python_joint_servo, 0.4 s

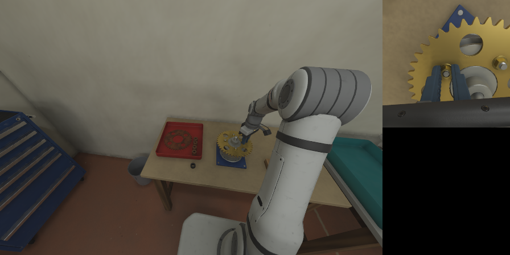R joints 6 23 108 0 48 130, 551 -55 146, 0 0 -100, -70 72 0, 14. Torso joints 465. Base. Head 10 42. Camera 6 165 703, 73 13 -67, 18 -98 0
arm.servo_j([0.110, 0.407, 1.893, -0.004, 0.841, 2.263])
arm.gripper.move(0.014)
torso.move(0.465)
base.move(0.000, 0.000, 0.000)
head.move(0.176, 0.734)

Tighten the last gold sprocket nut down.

arm.servo_j([0.110, 0.410, 1.893, -0.004, 0.839, 2.583])
arm.gripper.move(0.000)
head.move(0.174, 0.732)
